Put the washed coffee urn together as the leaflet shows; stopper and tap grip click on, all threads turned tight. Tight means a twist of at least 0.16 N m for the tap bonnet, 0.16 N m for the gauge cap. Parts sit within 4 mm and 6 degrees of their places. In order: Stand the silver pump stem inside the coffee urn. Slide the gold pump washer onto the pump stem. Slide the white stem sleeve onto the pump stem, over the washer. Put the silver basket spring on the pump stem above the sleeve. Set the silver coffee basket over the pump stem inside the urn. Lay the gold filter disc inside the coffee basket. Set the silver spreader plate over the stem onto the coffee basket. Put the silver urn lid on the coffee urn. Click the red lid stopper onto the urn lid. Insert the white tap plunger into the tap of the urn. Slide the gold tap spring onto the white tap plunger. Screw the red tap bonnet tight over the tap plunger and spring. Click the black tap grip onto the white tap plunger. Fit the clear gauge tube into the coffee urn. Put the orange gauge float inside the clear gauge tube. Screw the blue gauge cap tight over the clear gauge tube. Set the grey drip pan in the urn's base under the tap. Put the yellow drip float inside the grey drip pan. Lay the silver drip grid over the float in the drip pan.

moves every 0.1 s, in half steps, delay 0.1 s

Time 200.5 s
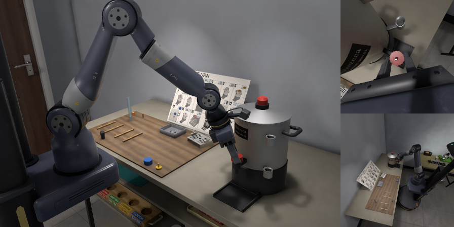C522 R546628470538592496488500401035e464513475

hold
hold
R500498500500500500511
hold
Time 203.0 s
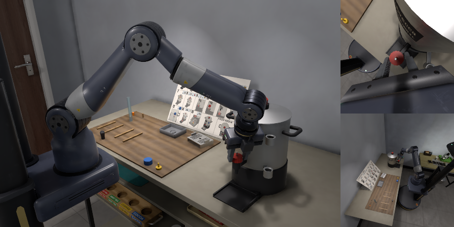C522 R546628470492592537598500521040e480529464

R498500500500500500494
R498500500
R498500500500502500494
hold
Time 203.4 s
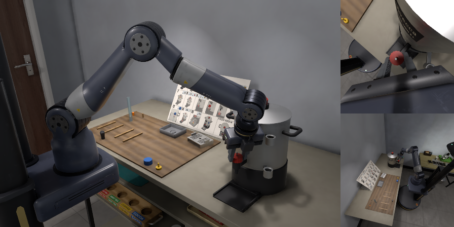C522 R546627470492592537598500521035e480529464

R498500500500514498500
R498500500500540498500
R499500502500560500500
R500500500500568500500
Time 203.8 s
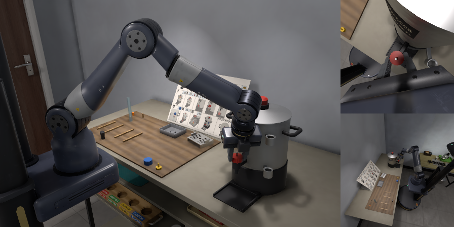C522 R546627470500592538600500501035e478527463

R500500500500576500500
R500500500500580500500
R500500500498582499500
R500500500498582499500
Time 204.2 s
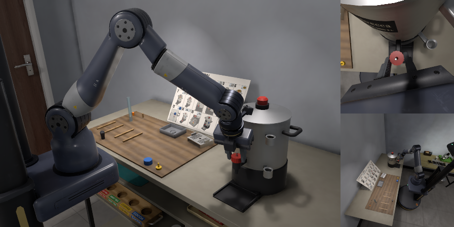C522 R546628470521592532584500445035e472520465

R500500500500582500500
R500500500500582500500
R500500500500576498500
R500500500500572498500
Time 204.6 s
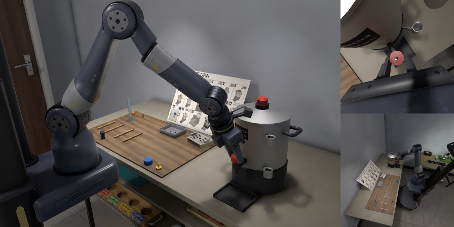C522 R546628470535593514536500407035e466515470

R500500500500568500500
R500500500500564500500
R500500500500554500500
R500500500500528500500
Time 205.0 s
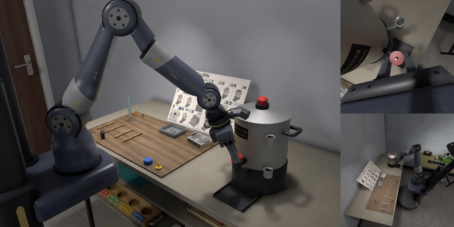C522 R546628470538593495487500401035e464513475

hold
hold
R500500500500500500511
hold
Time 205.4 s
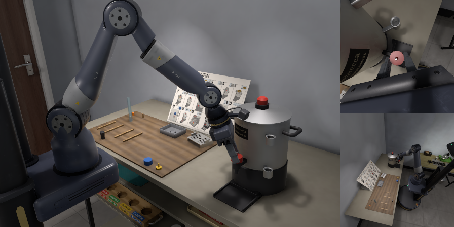C522 R546628470537593492479500402038e465514477

hold
hold
R500498498500498500500
R500498500500478500500
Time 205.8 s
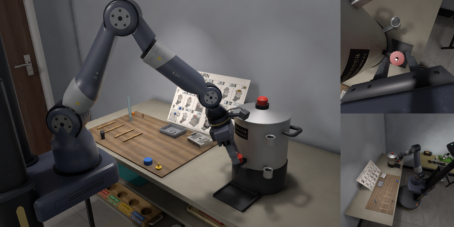C522 R546628470537593492480500402046e465514477

R498498500500454500500
R498500499500440500500
R498500499500434500500
R498500500500428500500
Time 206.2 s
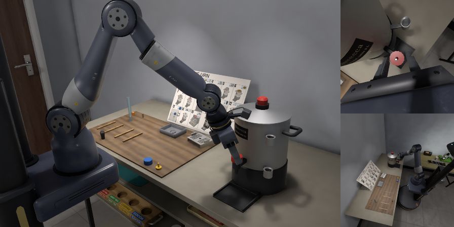C522 R546628470537593505514500401046e465514474

R498498500500420500500
R500498500500418500500
R500500500500416500500
R500500502500416500500
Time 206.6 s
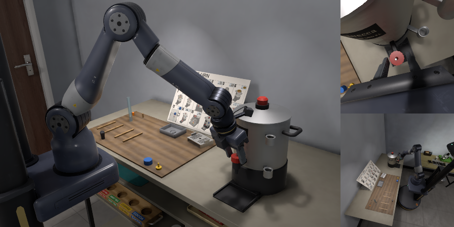C522 R546628470526593528573500431046e469517467

R498500500500416500500
R498500500500418500500
R498498500500422500500
R498498500500426500500
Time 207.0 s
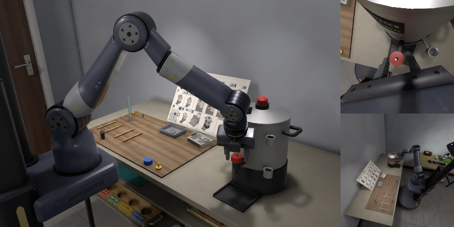C522 R546628471508593537598500479046e474522464

R498500500500434500494
R498500500500454500500
R498500500500478500500
R498498500500496500494
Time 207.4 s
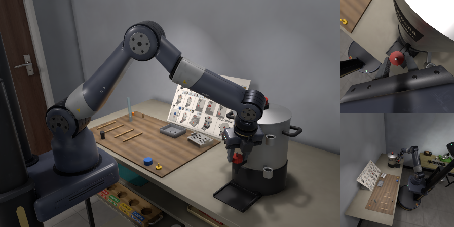C522 R546628470492593537598500520040e480529464

hold
R498498500500500500494
hold
hold
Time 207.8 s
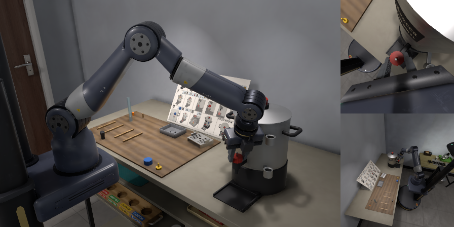C522 R546628470492592537598500521035e480529464

hold
R498498500500518500500
R500498500500544500500
R500498500500562500500
R500498500500570500500
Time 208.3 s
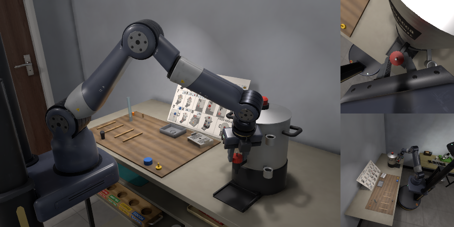C522 R546628470498592538600500506035e478527464

R500498500500576500500
R500498500500580500500
R500498500500582500500
R498498500500584500500
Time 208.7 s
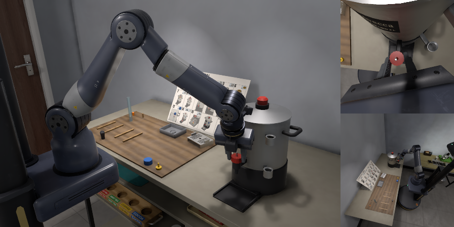C522 R546628470518592533587500451035e471520465

R498498500500584500500
R498498500500580500500
R498498500500576498500
R500498500500572498500
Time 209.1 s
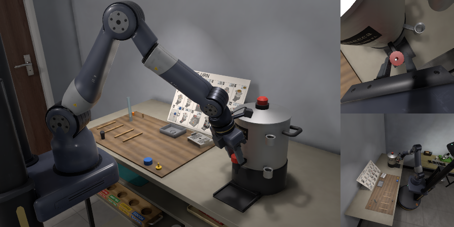C522 R546628470534593516542500409035e466515470

R500498500500568500500
R500498500500564500500
R500498500500550500500
R500498500500524500500
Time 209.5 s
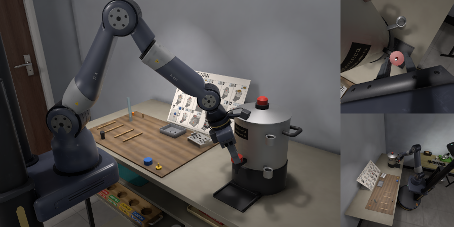C522 R546628470538592496490500400035e465514476

R500498500500506500500
hold
hold
R500498500500500500511
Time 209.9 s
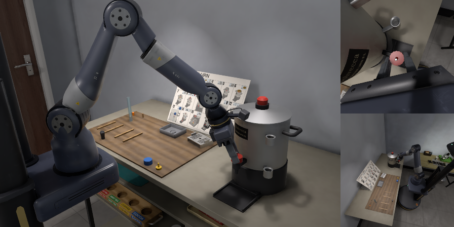C522 R546628470537593492479500402035e465514477

hold
hold
hold
R498500499500488500500
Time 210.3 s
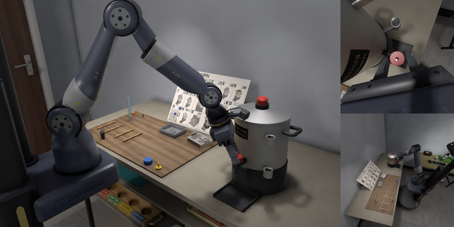C522 R546628470537593492479500402046e465514477

R498500499500462500500
R498500499500442500500
R498498500500434500500
R498498500500430500500
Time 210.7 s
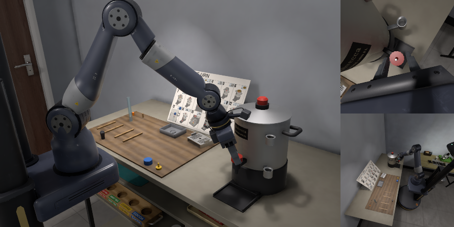C522 R546628470538593502504500400046e465514474

R498500500500424500500
R500500500500418500500
R500500502500418500500
R498500500500420500500
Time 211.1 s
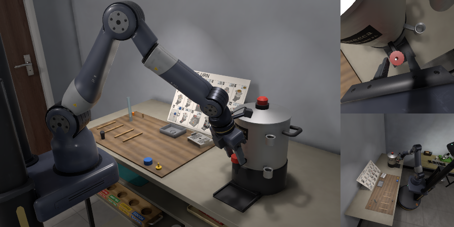C522 R546628470531592522557500418046e467516468

R498498500500424500500
R498498500500438500492
R498500500500464500500
R498500500500488500492
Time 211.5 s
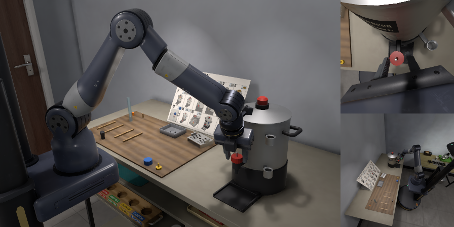C522 R546628471514592535593500462038e473522464

hold
R498498500500502500492
hold
R498498500500506500492
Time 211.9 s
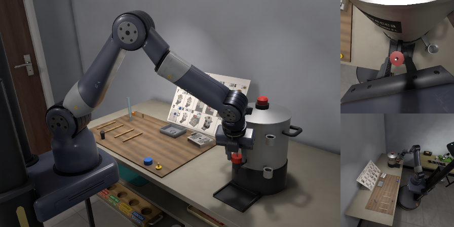C522 R546628471514592536593500464035e473522464

R498498500500526500500
R498498500500550500500
R498498500500562500500
R498498500500568500500
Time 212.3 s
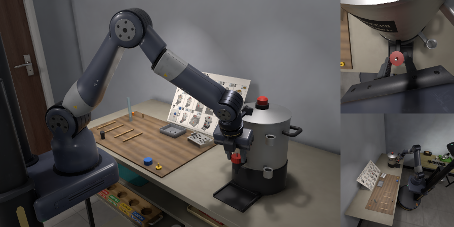C522 R546628471522592531581500441035e470518466

R498498500500572500500
R498498500500572500500
R498498500500570500500
R498498500500570500500
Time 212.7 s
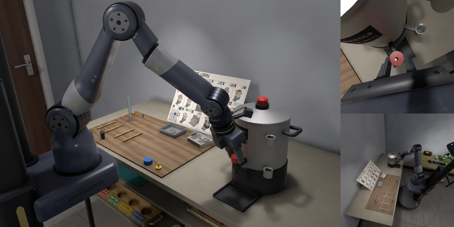C522 R546628470535593515539500408035e465514471

R498498500500564500500
R500498500500556498500
R498498500500536500500
hold
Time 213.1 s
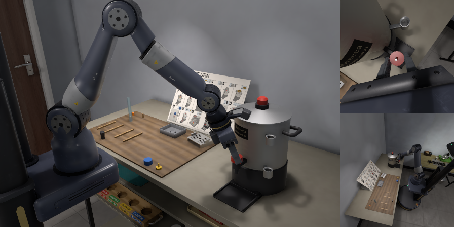C522 R546628470539592499498500400036e465514475

R498498500
hold
R498498500500502500511
hold
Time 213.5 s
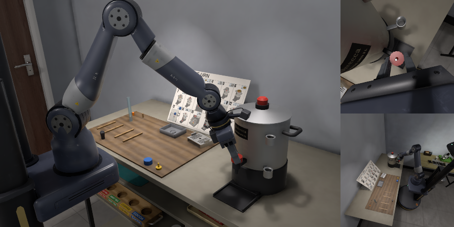C522 R546628470538592498496500400035e465514475

hold
hold
hold
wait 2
R500494500
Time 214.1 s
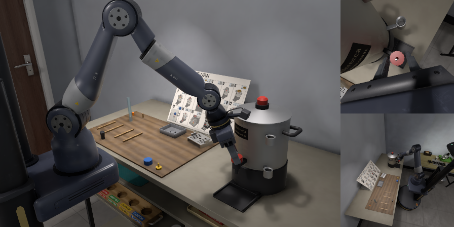C522 R546628470538592498495500400046e465513475

R498470499
R490444502500500500503
R470446520500496500500
R448464542500492502500
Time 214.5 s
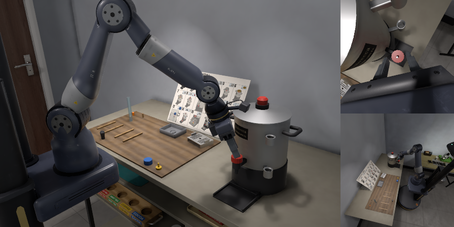C522 R543619472538593498496500400049e458509476

R432490558501488504500
R423510564499486504500
R420518567499486504500
R418518570500486502500
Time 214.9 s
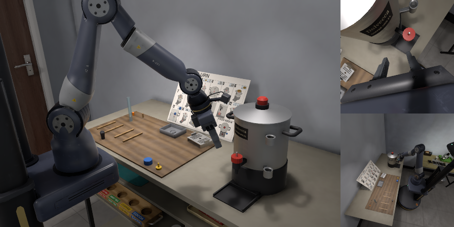C522 R529619484536593501504499400049e450505479

R420518569501486504500
R418518570499486504500
R418520568499486504500
R420518567501486504500
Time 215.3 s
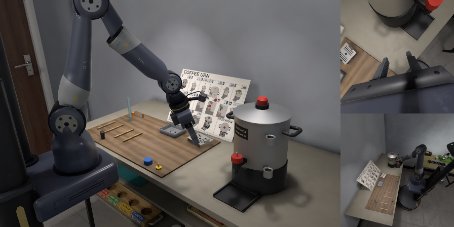C522 R512623499533594504515499401049e442502484

R420518567501486504500
R420518569501486504500
R418520570501486506500
R420518567501486506500
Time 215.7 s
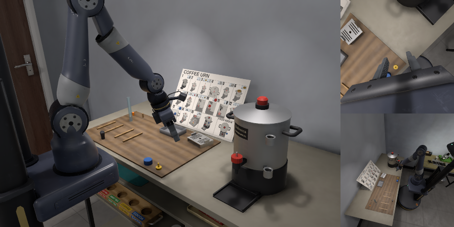C522 R494628514530595507525499403049e436501489

R418518570501486504500
R418520570501486504500
R420520567499486504500
R418520570499486504500
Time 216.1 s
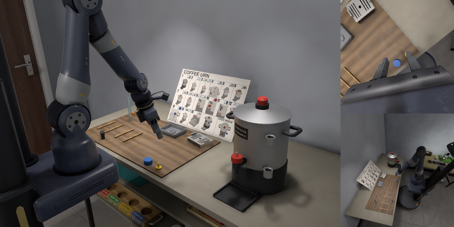C522 R476632529527596510535500406049e432501496

R418520570499486504500
R420520567499486504500
R420520569499486504500
R419520572499486504500
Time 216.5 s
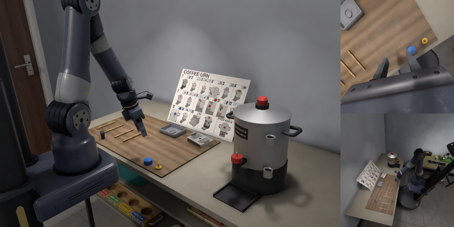C522 R456637546523597511546499411049e427503508

R422520567499486504500
R422518569499486504500
R420518569499486504500
R418520570499486504500
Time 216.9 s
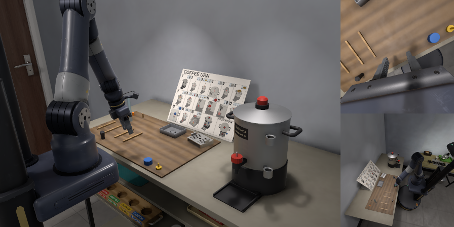C522 R441640559520597512554499416049e422506517

R420520569499486504500
R418520570499486504500
R422518567499486504500
R422518567499486504500
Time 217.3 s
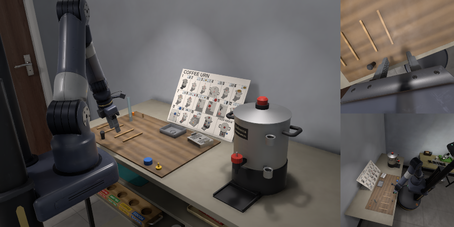C522 R423645574517598512562499422049e414511528

R424518566499488504500
R429516561499488504500
R444512547499490504500
R459510533500492502500
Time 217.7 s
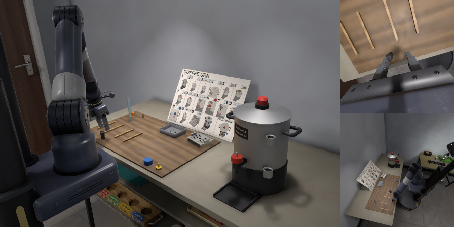C522 R407648588513598512569500428049e405518536

R479504515
hold
R501498498500500502500
hold
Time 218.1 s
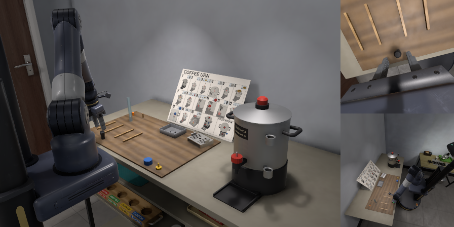C522 R403649591512598513571500429049e402520539

hold
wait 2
R503498497
hold
hold
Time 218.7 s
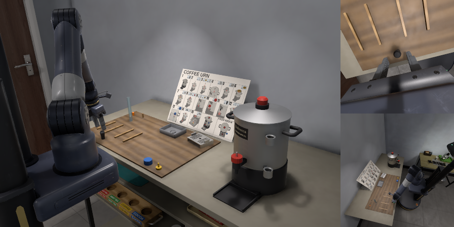C522 R403649591512598513571501429049e403520539

hold
R502522501
R505544503500500498500
R502546501
R500532500500500500500
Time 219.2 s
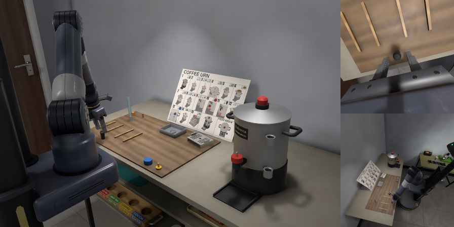C522 R404656592513598512571499429049e402525544

R500516500
R501504498
hold
R501498498500500500460
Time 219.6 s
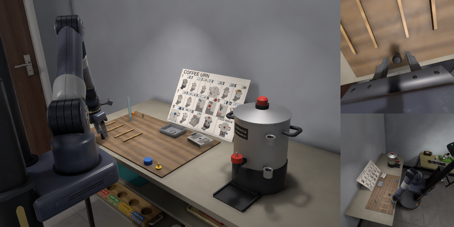C522 R404659592513598512571500430049e402527545

R500498500500500500460
R500498500500500500460
R501498498500500500465
hold
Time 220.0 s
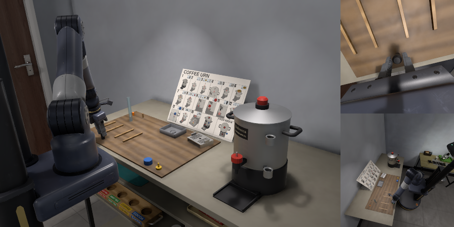C522 R404659592513598512571500430026e402527545

hold
hold
hold
R501468498
R506440492
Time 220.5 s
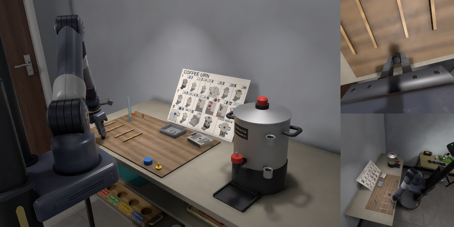C522 R404659592513598512571500430022e402527545

R534442469
R565462445
R579470435
R582472430
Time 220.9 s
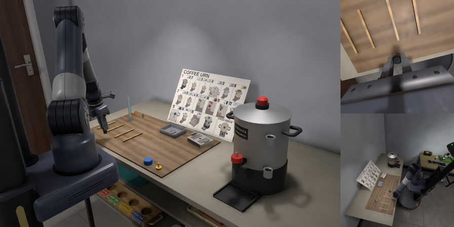C522 R413647584512598512571500430021e410515533

R581474428500500500500
R582474430
R582474430
R581474428
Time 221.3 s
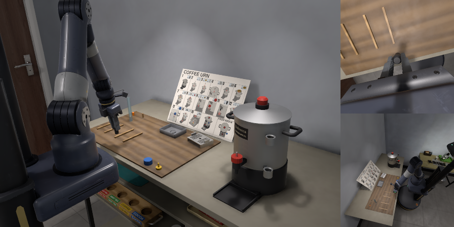C522 R428642571512598513571501430021e417510525

R580474431
R582474432
R582474432
R580474431
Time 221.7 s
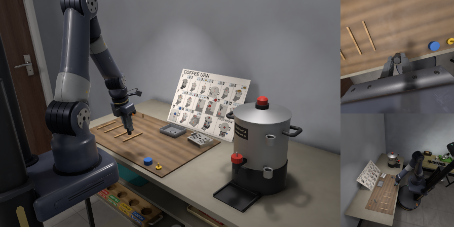C522 R446637556512598513571501430021e425504512

R582474430
R582474432
R582476432
R582476432
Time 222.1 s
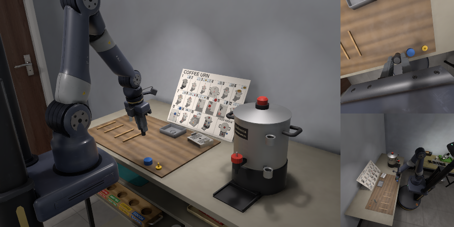C522 R464631541512598513571501430021e430501500

R582474432
R582474432
R582474432
R584474432
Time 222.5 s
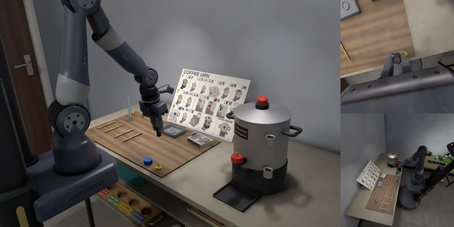C522 R481626526512598513571501430021e433500492

R584476432
R582476432
R581476435
R582474432500502500500
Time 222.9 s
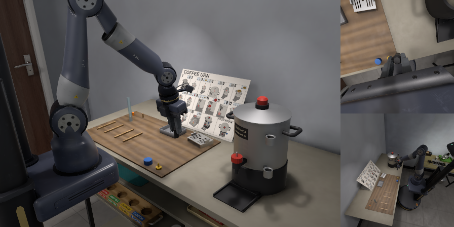C522 R499620511512598513571501430021e438501486

R582476432
R584474430
R580476433
R580476433
